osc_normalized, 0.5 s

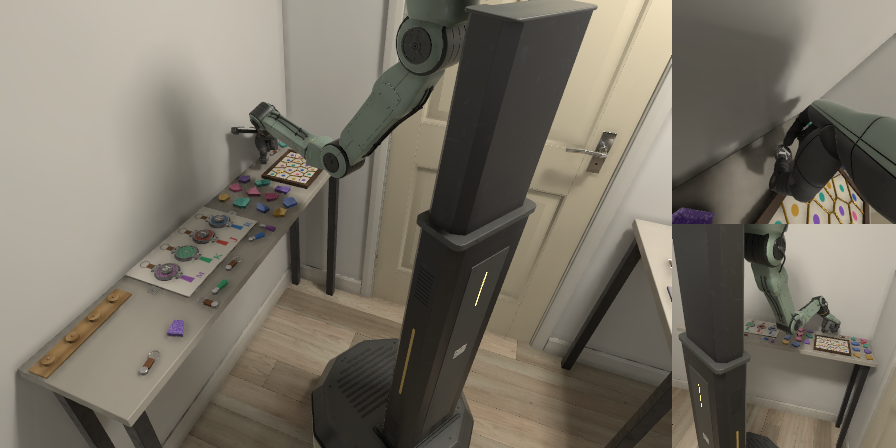R 754 60 24, 3 -2 -100, 84 -53 4, 13, tips 23 33 129, 24 78 131, 8 53 77, -13 51 69. Base. Camera -522 680 787, 64 -48 -60, -58 -81 3

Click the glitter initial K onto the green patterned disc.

[-0.330, 0.417, 0.101, 0.001, 0.007, 0.735, 1.00, 0.000, 0.020, -0.006, 0.000, -0.018, -0.011, 0.000, 0.000, -0.007, 0.000, 0.004, -0.006, 0.000, 0.000, 0.000]
